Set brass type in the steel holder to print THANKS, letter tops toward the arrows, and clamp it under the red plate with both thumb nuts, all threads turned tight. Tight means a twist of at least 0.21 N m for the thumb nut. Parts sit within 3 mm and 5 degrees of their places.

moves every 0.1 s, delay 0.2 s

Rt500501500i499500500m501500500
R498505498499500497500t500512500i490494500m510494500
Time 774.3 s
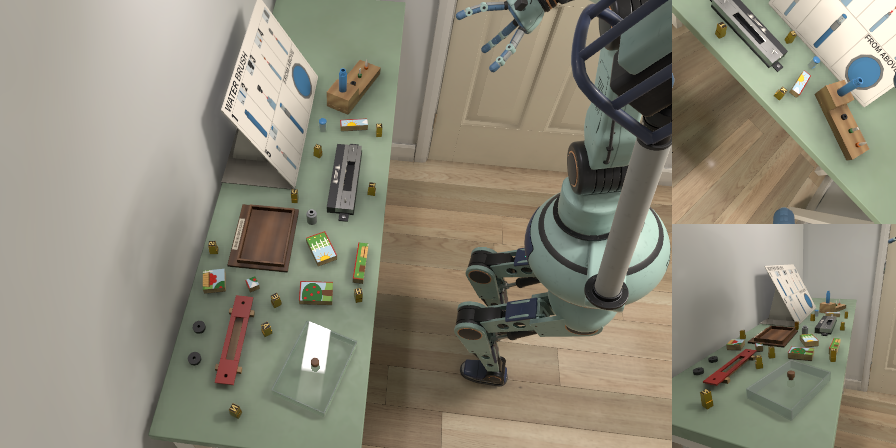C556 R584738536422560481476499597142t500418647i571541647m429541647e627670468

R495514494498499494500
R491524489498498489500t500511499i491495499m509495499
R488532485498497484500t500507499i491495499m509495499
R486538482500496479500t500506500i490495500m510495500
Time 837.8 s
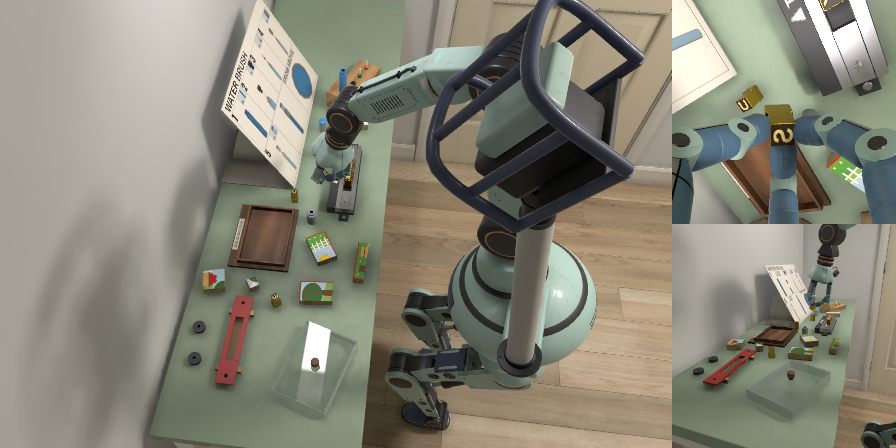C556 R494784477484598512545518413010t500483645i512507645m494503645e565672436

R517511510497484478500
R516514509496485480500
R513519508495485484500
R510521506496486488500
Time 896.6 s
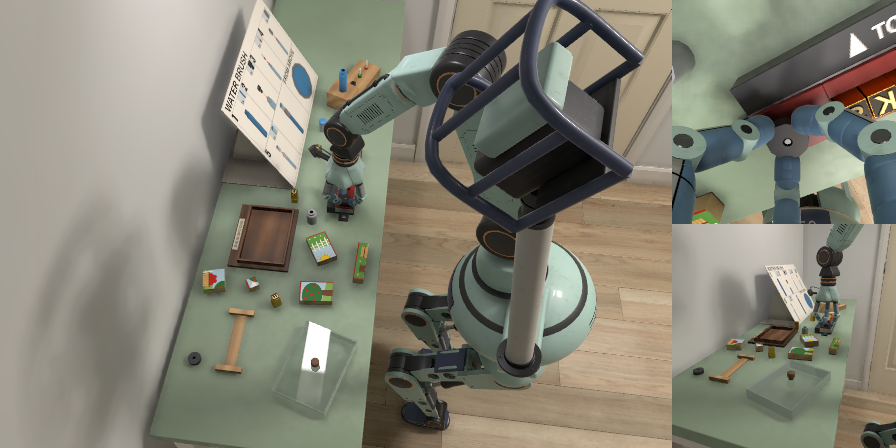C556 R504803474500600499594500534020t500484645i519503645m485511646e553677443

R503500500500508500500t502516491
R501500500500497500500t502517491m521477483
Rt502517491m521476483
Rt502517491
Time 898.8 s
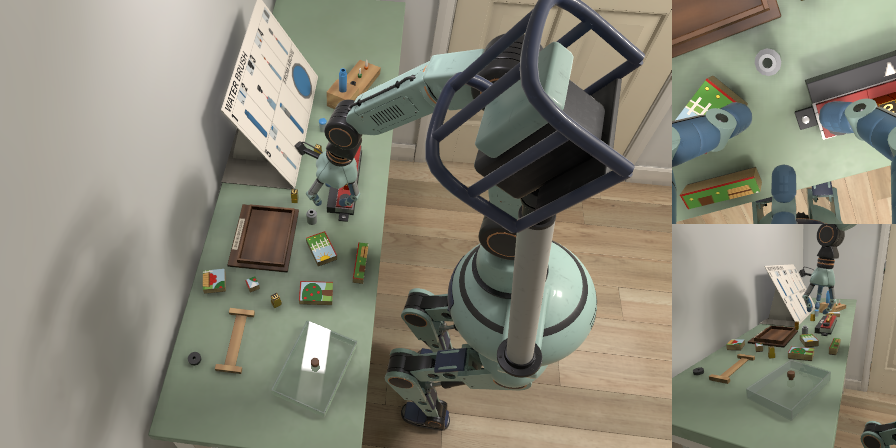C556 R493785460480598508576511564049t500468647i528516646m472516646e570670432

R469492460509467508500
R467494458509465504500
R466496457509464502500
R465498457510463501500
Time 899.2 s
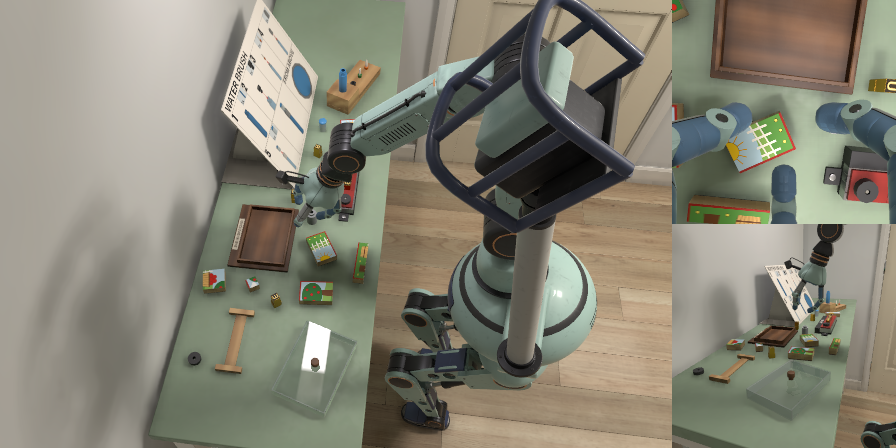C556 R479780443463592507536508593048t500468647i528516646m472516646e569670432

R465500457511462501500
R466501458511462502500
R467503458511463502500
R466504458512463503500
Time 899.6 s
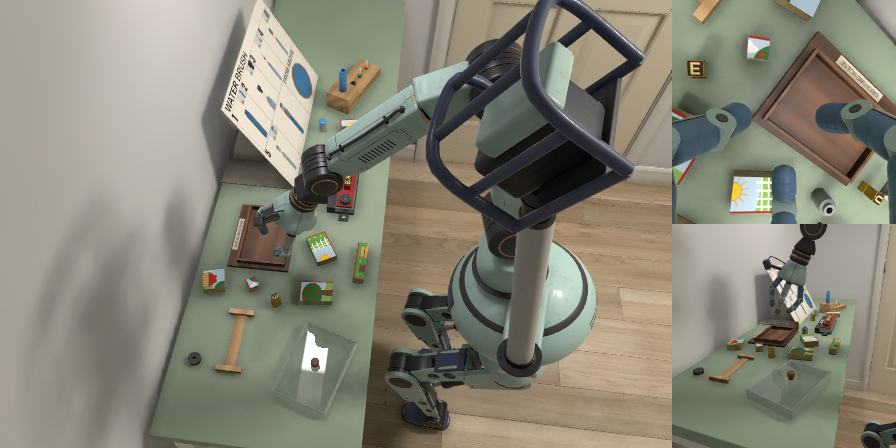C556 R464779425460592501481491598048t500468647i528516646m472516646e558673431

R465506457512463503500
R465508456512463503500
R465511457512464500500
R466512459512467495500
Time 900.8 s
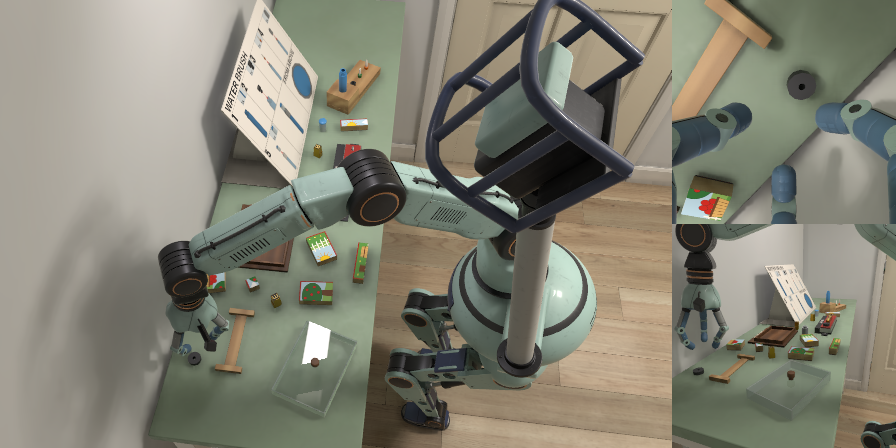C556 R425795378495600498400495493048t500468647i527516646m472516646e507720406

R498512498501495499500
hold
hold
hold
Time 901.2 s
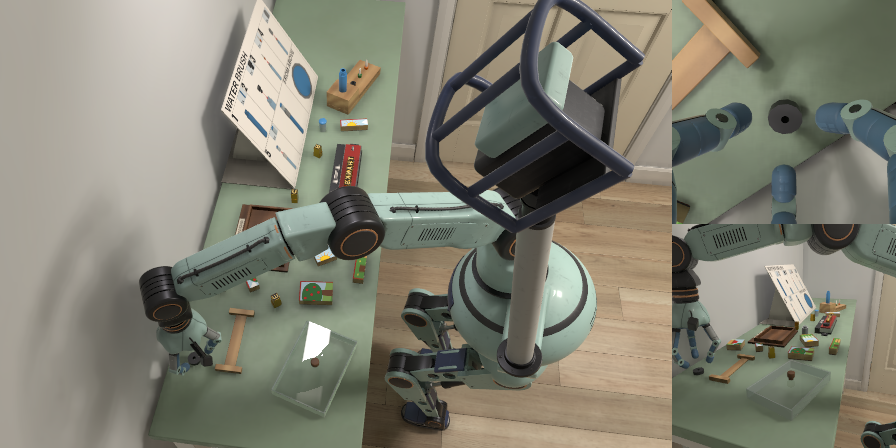C556 R423802375500600500402500480048t500468647i527516646m472516646e504728403

R498506501t500505500i497498500m504498500
R498511501
R498514500t500505500i497498501m504498500
R499514500t500505500i497498501m504498500
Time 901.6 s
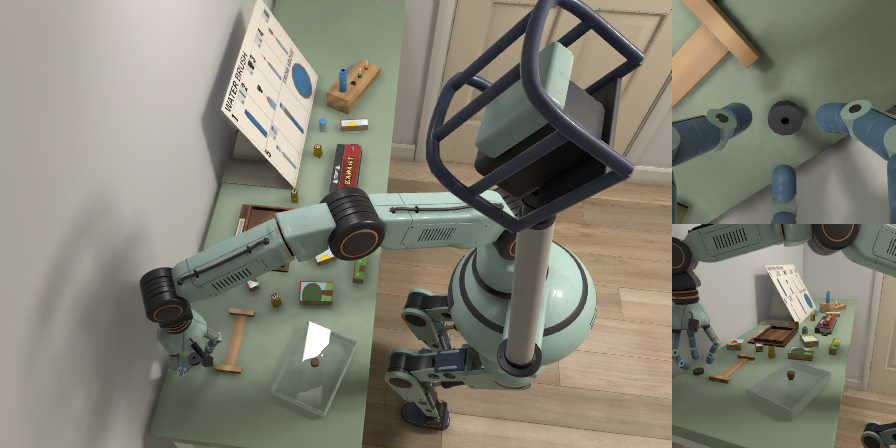C556 R423804376500600500402500481045t500470647i526515646m473515646e504729403

R499511500500500501500t500505500i496498500m504498500
R499507500t500505500i495498500m504498500
Rt500505500i495497500m504497500
R500501500t500505500i495498500m504497500
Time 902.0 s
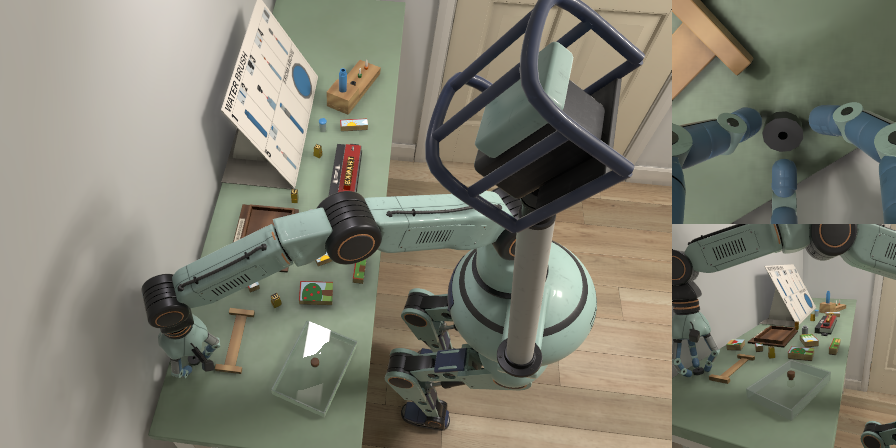C556 R422809376500600500402500481034t500477647i523513647m478513646e503731403

Rt500505500i495497500m504497500
Rt500505500i495497500m504498500
Rt500501499i498499499m501499499
Rt500504497i494496496m506497497
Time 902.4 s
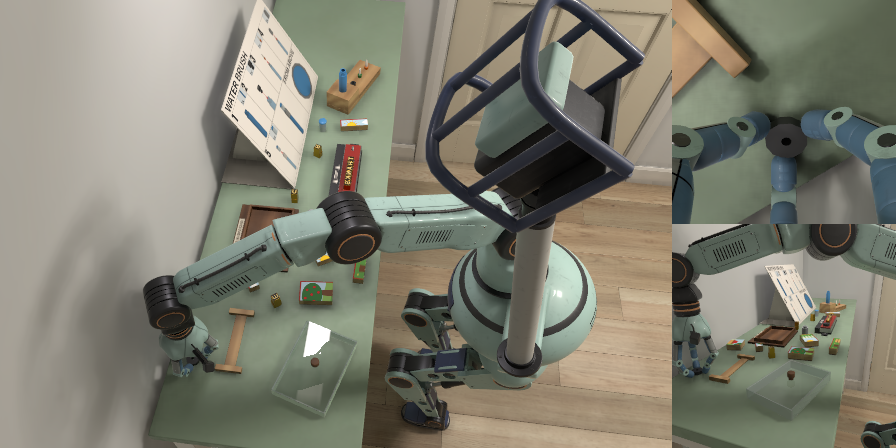C556 R422810376499600500402499481024t500482647i518511647m482510647e503731403

Rt500507496i490494494m510495495
Rt500509496i489493494m511494495
hold
hold
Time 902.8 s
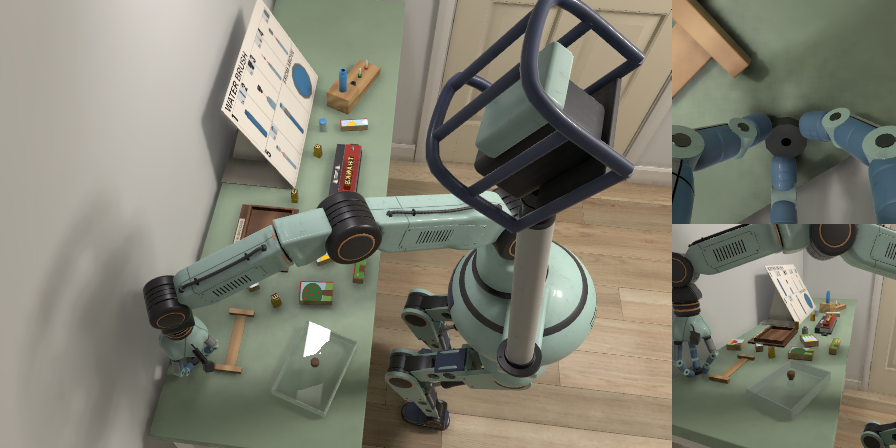C556 R422810376499600500402499481022t500482646i517510646m483510646e503731403

R500490500i489494495
R501479501500499500500
R504469507499496502500
R508464514499493504500
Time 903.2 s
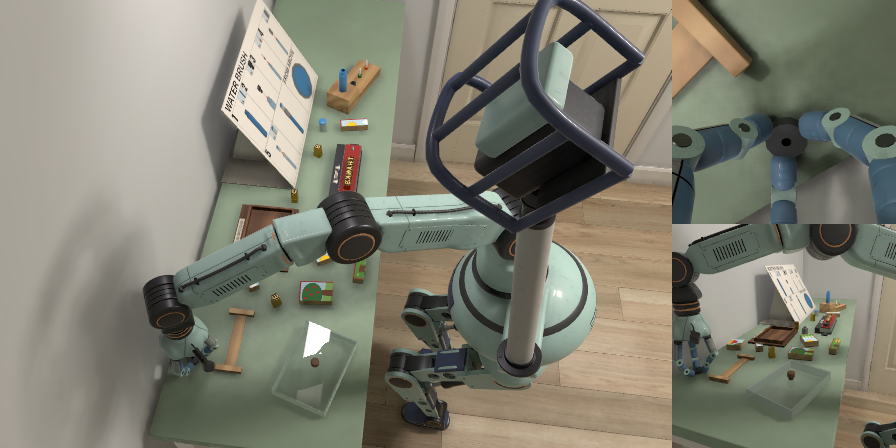C556 R422807376499600500402499480022t500483646i517510646m483510646e504729403

R515463526499491508500
R522467536498489512500
R529470544499487516500
R533475549500485518500
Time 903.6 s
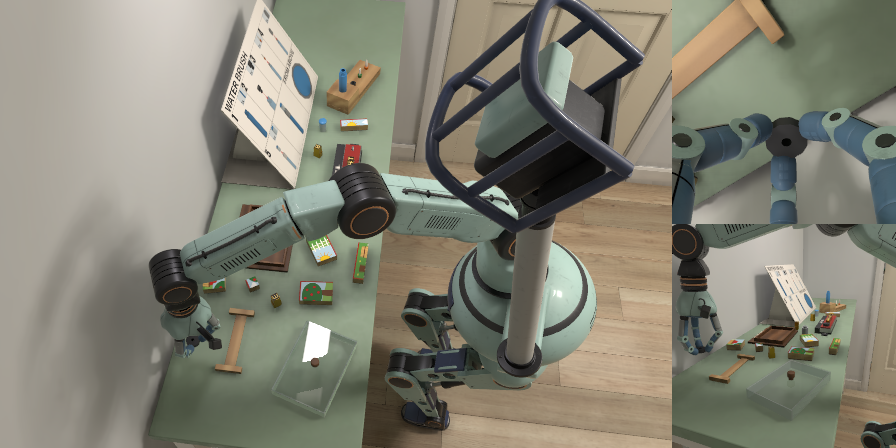C556 R427792384490599498405490470022t500483646i517510646m483510646e515705412

R534481551503485517500
R534486553506485515500
R534489552509484510500
R534490554511483506500
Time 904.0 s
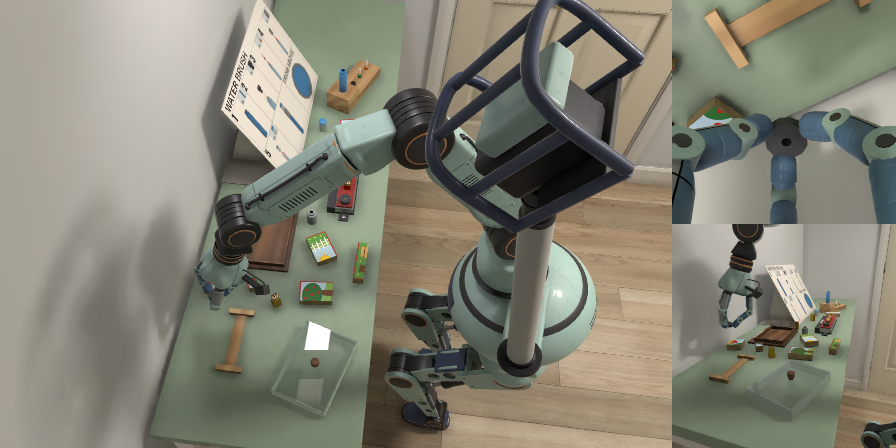C556 R440782405465593495420467450022t500483646i517510646m483510646e539682426

R533491554512484502500
R532493554514484499500
R532495553514483497500
R532497553514483496500
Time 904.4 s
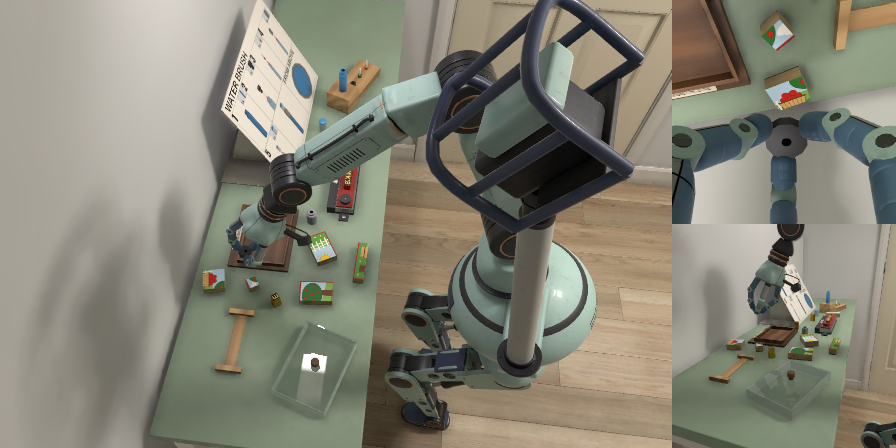C556 R455778428457590500439471427022t500483646i517510646m483510646e556674432

R533498555514483496500
R533499554514484496500
R533501554514484495500
R532502554514484494500
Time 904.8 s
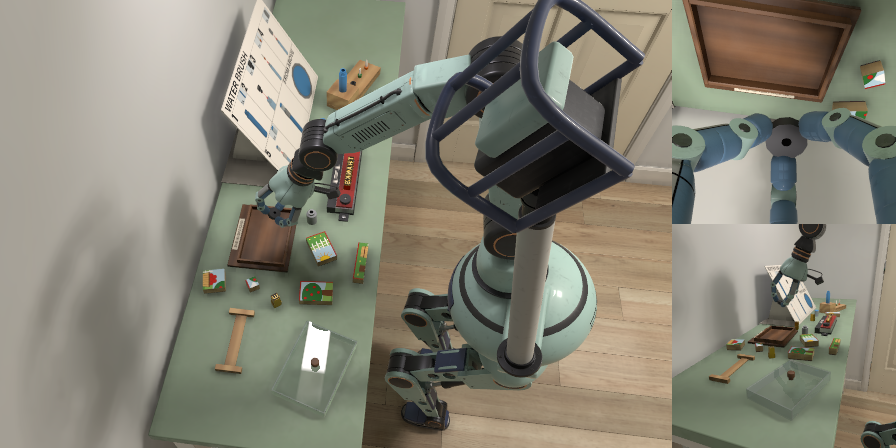C556 R470776452460591507460490409022t500483646i517510646m483510646e566671433

R532504555513484493500
R532505555512484492500
R532507554509485488500
R531509554505485484500
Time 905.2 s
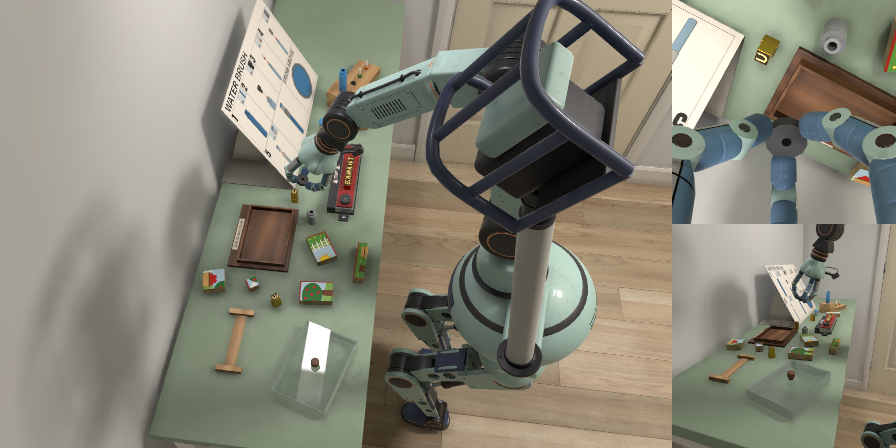C556 R484777475464592516484510402022t500483646i517510646m483510646e569670433

R530512555499485481500
R530515556495485480500
R528520552493487482500
R527524547493488486500
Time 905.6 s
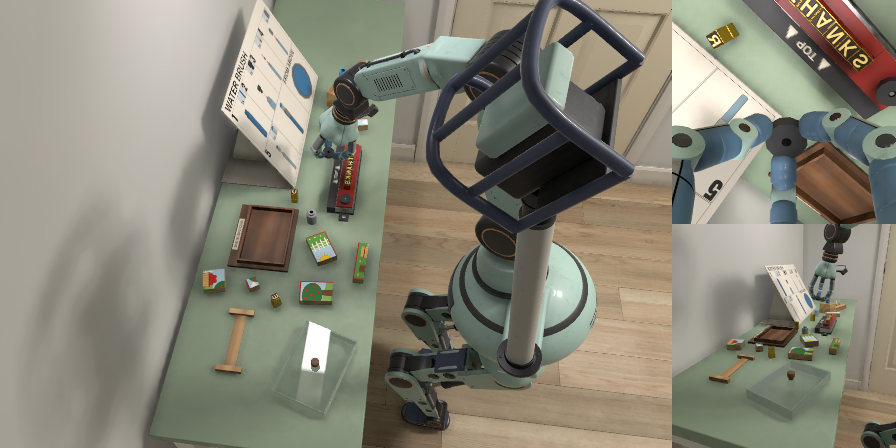C556 R499781498482598512510514402022t500483646i517510646m483510646e560674443

R521528537494490490500
R514530524496492494500
R506525511
R502518503
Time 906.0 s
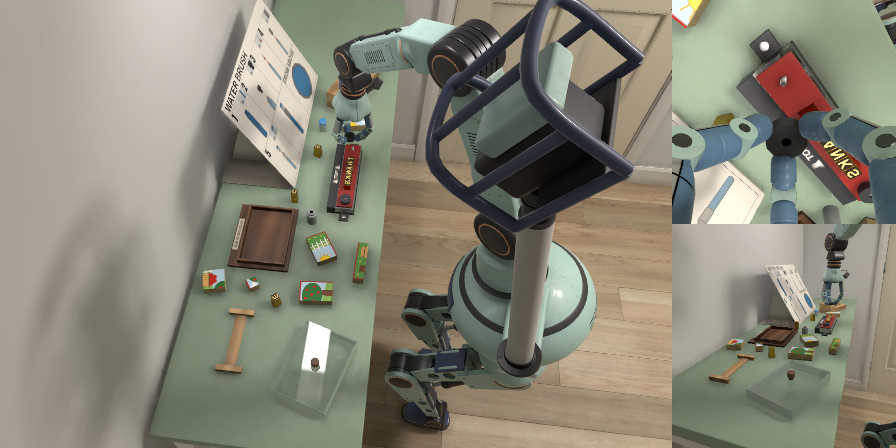C556 R509792515499600500529501404022t500483646i517510646m483510646e552682459

R500511500
R500504500
hold
hold
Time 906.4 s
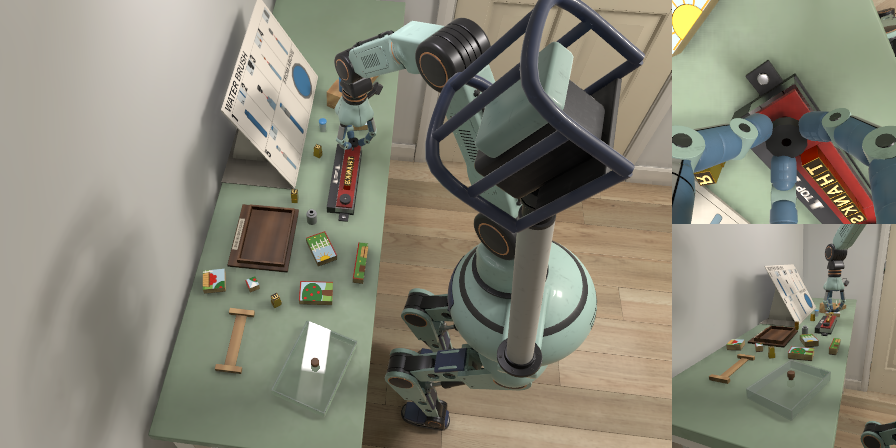C556 R510799517500600500531500405022t500483646i517510646m483510646e550684461

hold
R499502500
R499504499
R499505499
R500505499
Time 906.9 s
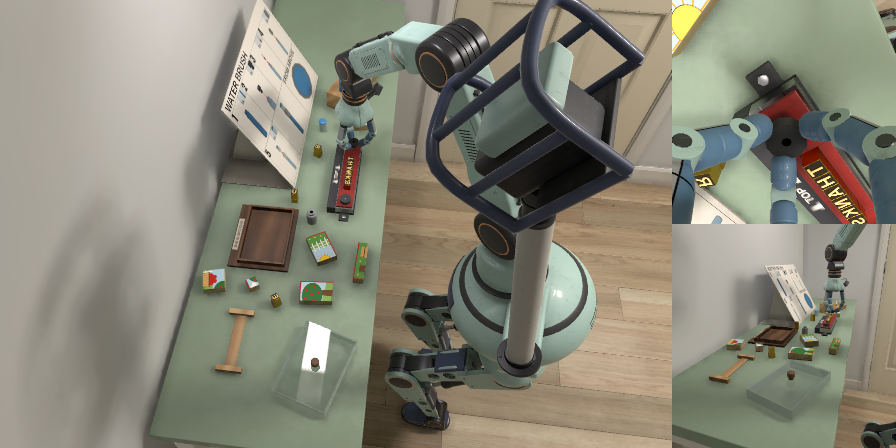C556 R510799517500600500530500405022t500483646i517510646m483510646e550684461

R500506500
R500506500
R500505500
R500504500i490493495m511496495
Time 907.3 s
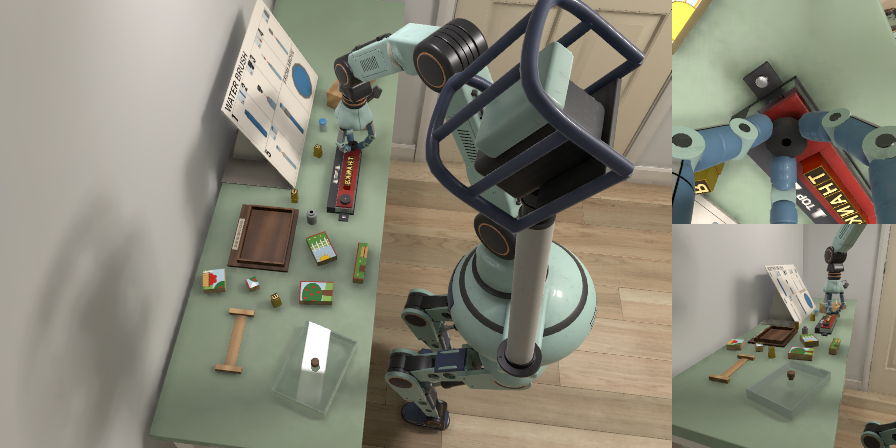C556 R510802517500600500530500405022t500483646i517510646m483509646e549685462

R500500500
hold
hold
hold
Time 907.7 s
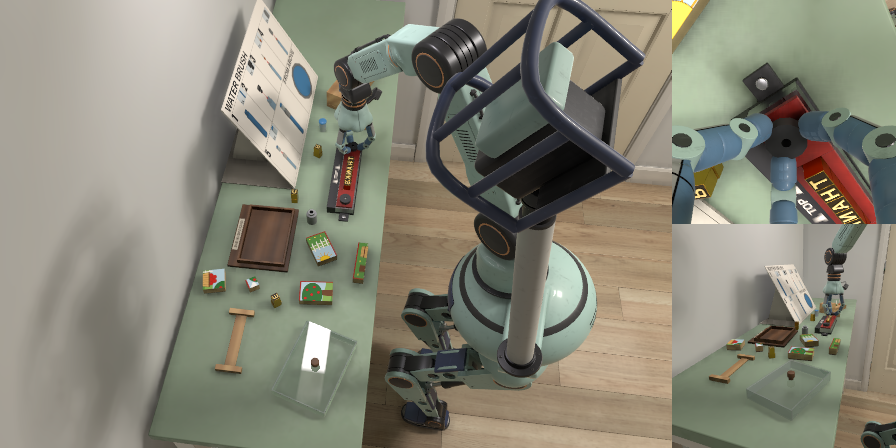C556 R510802517500600500530500405022t500483646i517510646m483509646e549685463

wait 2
R501500500500524500500
R501500500500548500500
R501501500500558500500
R500501500500558500500
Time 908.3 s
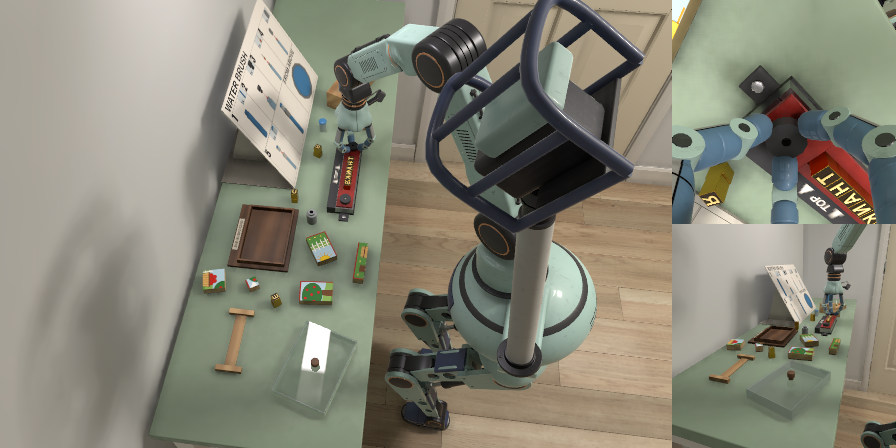C556 R510802517500600500496500400022t500483646i518509646m484510646e549685462

R500500500500558500500
R500500500500559500500i488495495m509494496
R500501500500560500500
R499501500500559500500
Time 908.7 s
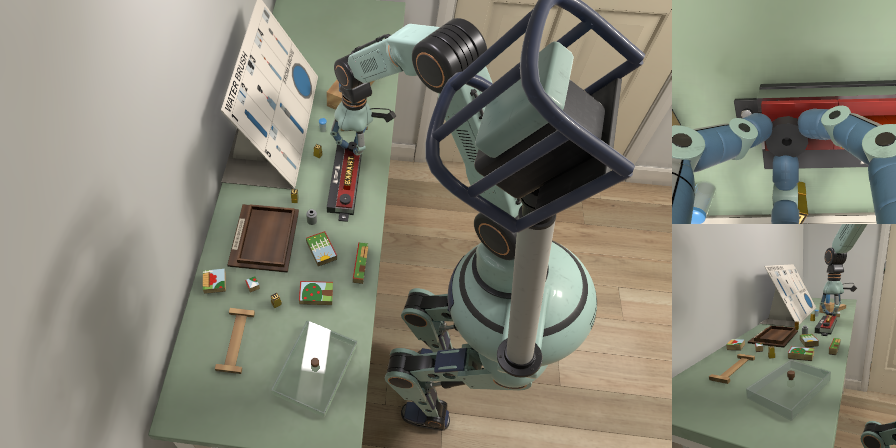C556 R510802517500600500420500439022t500483646i518509646m484510646e549685463

R499500500500558500500
R499501500500559500500
R499501500500560500500
R499500501500559500500
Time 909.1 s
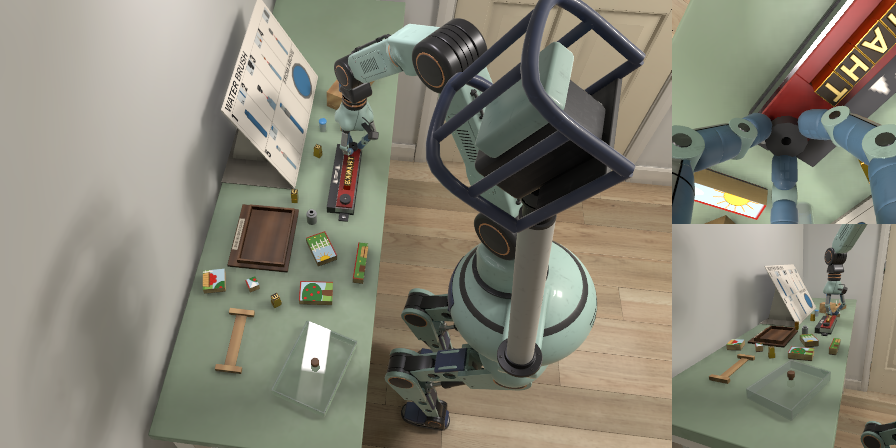C556 R511802517500600500403500523022t500482646i518509646m484510646e549685463

R499501501500559500500
R499501501501559500500i487496495m508494496
R499501501501559500500
R499501501501559501500
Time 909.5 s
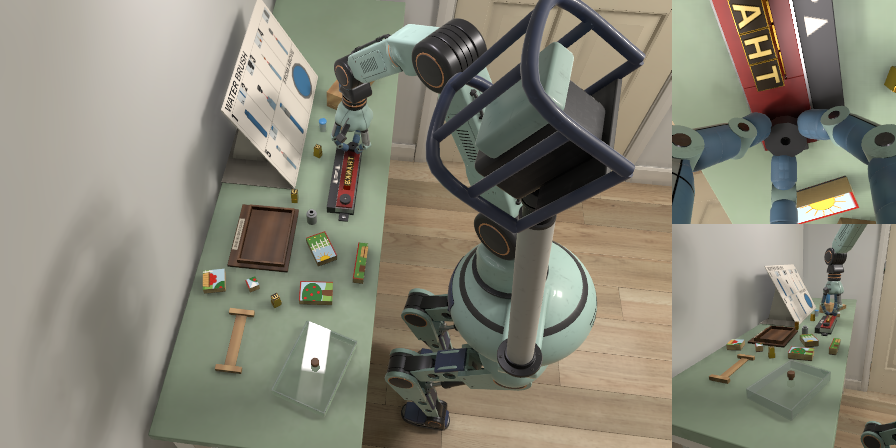C556 R511802517501600500456501590022t500482646i518508646m484509646e549685463

R499501502500559501500
R499501502500559500500
R500501502500559500500
R500501501501558500500
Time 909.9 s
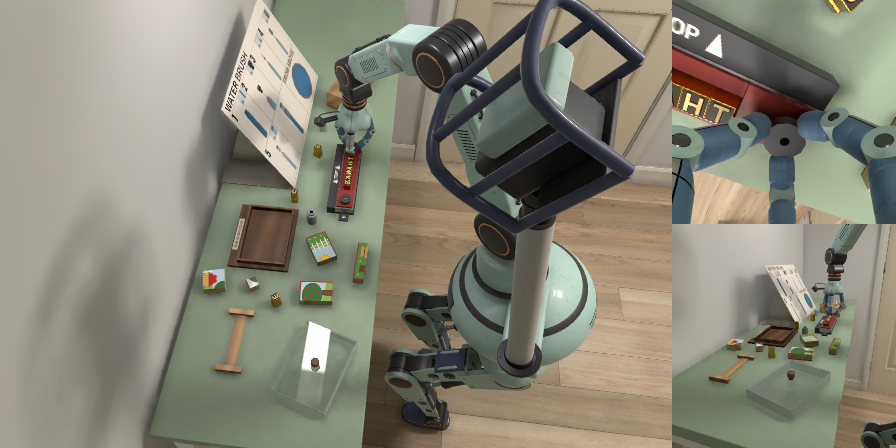C556 R510802517500600499542500591022t500482646i516509646m483508646e549685463

R500501501501559500500i490496495m510497495
R500501502500559500500
R500501502500559500500
R500501501500560500500
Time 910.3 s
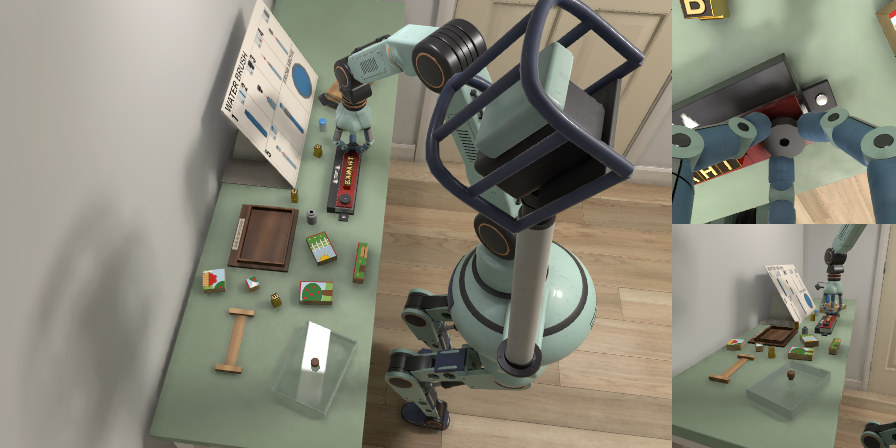C556 R510802517500600500597500526022t500482646i516509646m482508646e549685463

R501501501500559500500
R501501501500555500500i490494496m510495496
R501500501500535499500
hold
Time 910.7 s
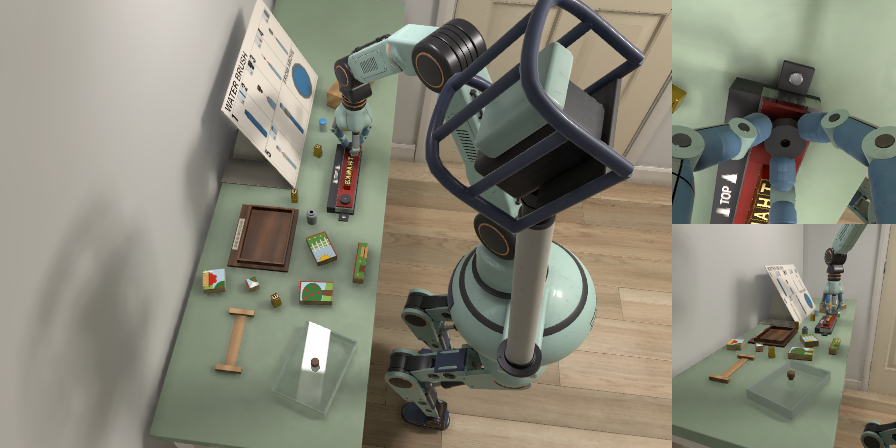C556 R510803517499600500582500443022t500482646i516510646m482509646e549685463

R500501500500502500500
hold
hold
R501500500500498500500t500506498i492495496m508497497
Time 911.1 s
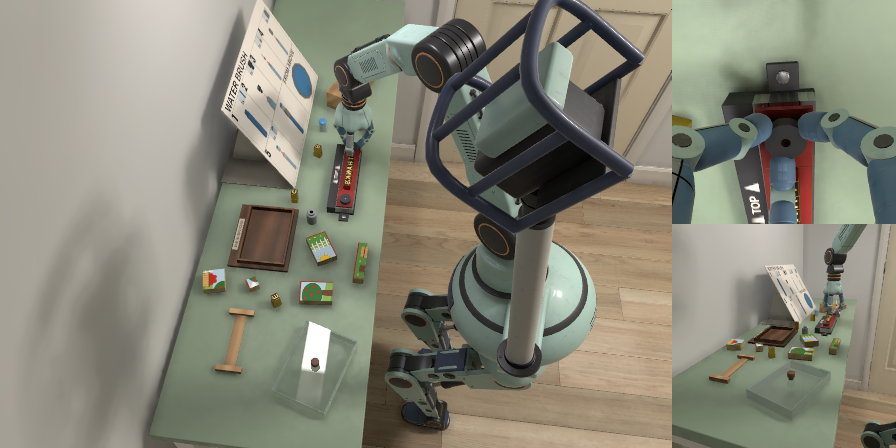C556 R510802517500600500575500434022t500482646i516510646m482509646e549685463

R501500500500493500500t500502499i497498499m503499499
R501499500500474500500t500499500i501501500m499501500
R500498500500453500500t500497500i503502500m498502500
R500499500500443500500m498502500
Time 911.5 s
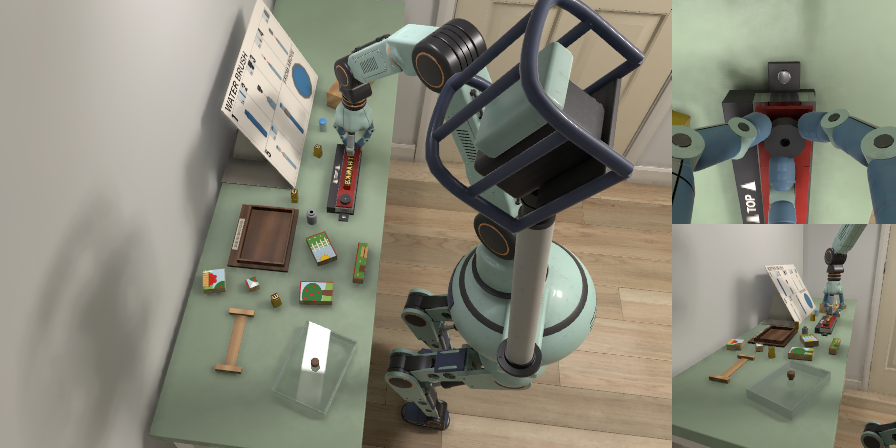C556 R510802517500600500586500448024t500481647i517510647m481509646e549685462

R500499500500441500500
R500500500500441500500m501500500
R500500500500441500500
R501500500500441500500t500499500i501500500m501500500
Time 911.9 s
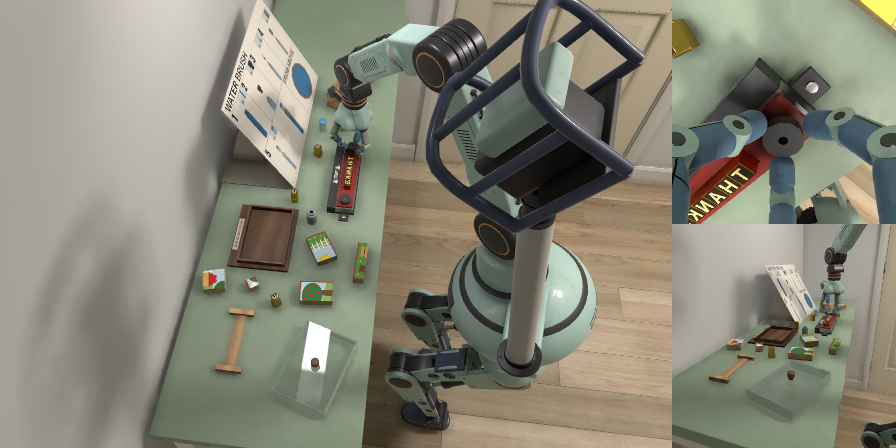C556 R510802517500600500595500532029t500479647i519512647m479510646e549685462

R501500500500440500500t500498500m500501500
R500500500500440500500
R500500500500441500500
R500500500499441500500
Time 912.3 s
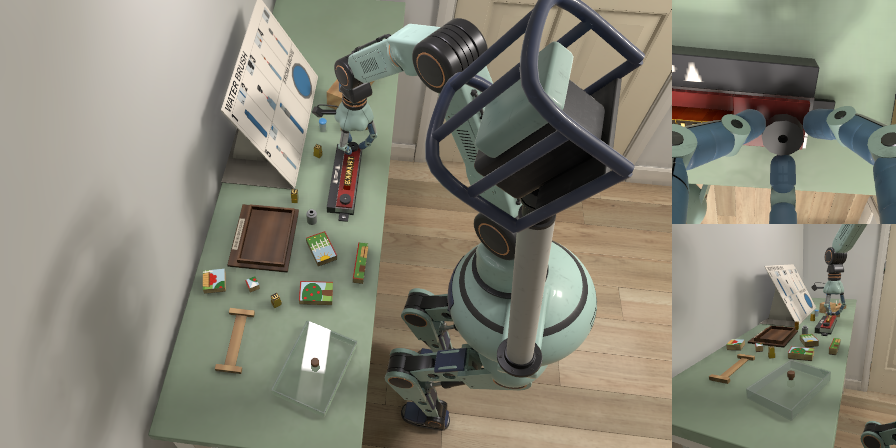C556 R511802517500600500534500594030t500477647i520512647m480511646e549685462

R500500500499441500500
R500500500500442500500
R500500500500441500500
R500500500500440500500
